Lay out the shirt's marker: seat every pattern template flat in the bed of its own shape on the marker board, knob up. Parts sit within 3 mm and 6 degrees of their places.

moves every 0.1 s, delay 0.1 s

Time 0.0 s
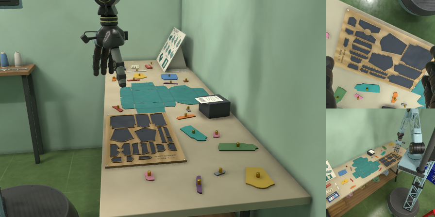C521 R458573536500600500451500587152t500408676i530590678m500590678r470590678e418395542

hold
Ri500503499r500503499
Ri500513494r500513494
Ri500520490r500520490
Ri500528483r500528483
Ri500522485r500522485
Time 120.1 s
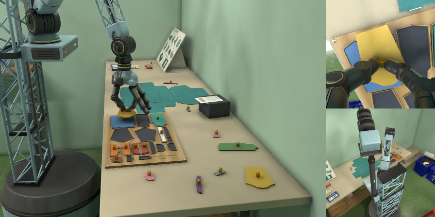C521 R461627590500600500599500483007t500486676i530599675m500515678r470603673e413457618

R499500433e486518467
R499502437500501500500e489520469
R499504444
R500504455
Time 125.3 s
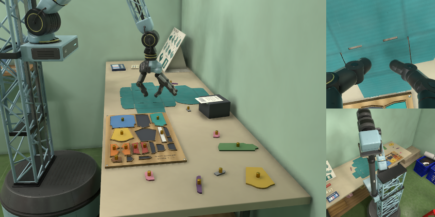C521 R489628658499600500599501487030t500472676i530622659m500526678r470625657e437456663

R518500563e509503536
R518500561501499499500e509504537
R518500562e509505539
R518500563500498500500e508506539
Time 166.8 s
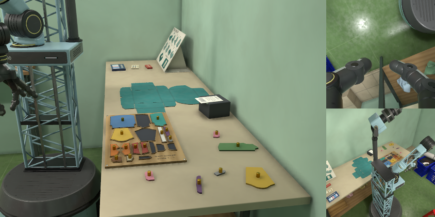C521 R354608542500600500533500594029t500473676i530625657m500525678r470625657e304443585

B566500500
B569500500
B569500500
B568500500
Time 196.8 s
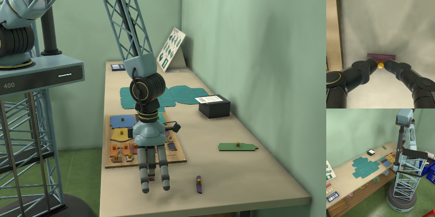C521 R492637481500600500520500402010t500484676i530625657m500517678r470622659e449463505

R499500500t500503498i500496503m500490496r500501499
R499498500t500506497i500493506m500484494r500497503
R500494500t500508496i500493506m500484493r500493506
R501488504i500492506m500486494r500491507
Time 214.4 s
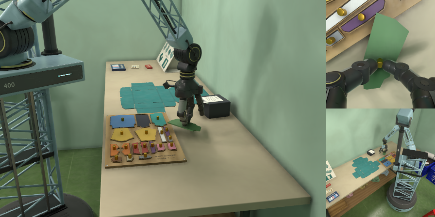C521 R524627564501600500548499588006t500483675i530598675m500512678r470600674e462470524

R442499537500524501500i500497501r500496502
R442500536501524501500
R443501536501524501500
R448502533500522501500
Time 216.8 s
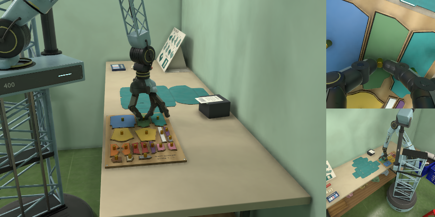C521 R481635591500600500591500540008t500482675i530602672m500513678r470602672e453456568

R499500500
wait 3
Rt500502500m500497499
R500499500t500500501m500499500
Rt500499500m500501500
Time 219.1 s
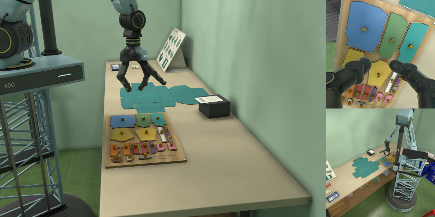C521 R472599586500600500591500540030t500472676i530625657m500525678r470622659e423432551

R499500500
hold
hold
Rr500503497
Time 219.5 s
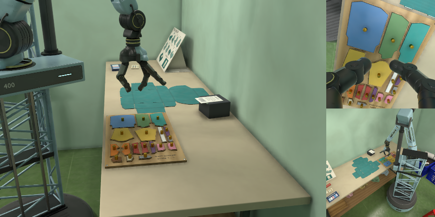C521 R472599586500600500591500540030t500472676i530625657m500525678r470623659e423432551

hold
hold
hold
hold
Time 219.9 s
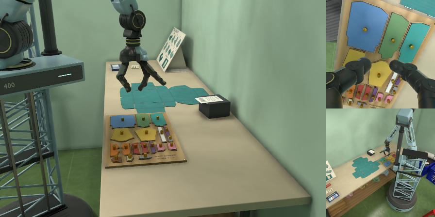C521 R472599586500600500591500540030t500472676i530625657m500525678r470622659e423432551

done
